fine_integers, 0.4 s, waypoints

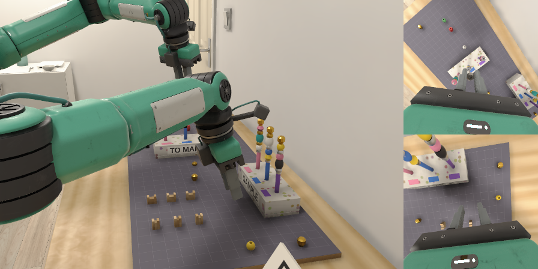R 688 -250 94, 28 2 -96, 6 -100 0, 32. L 656 143 217, 20 19 -96, 68 -73 0, 18. Base. Camera 497 -869 450, 19 92 -35, 98 -20 0
68750,-25035,9437,-31006,-952,-4433,3225,65613,14260,21731,-28042,-11050,-3879,1769,0,0,0

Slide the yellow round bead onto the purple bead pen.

70240,-34096,6407,-31128,-160,-4500,3225,65651,14231,21781,-28046,-11049,-3889,1376,-1,0,-3
